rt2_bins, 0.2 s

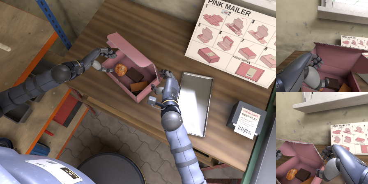R 570 -83 163, 30 69 -66, 95 -17 26, 45, tips 15 19 124, 22 82 124, 4 75 125, -12 75 122, -27 77 109. L 563 131 162, 35 -66 -67, -94 -24 -26, 48, tips 15 -14 124, 21 -80 123, 4 -75 125, -13 -75 121, -28 -77 109. Base. Camera 219 -228 981, 31 22 -93, 46 -89 -6

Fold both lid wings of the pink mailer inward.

0 129 104 128 119 129 149 143 128 128 128 128 124 129 128 128 128 128 128 128 128 128 128 127 152 128 137 131 107 142 128 128 128 128 130 129 128 128 128 128 128 128 128 128 128 128 128 128
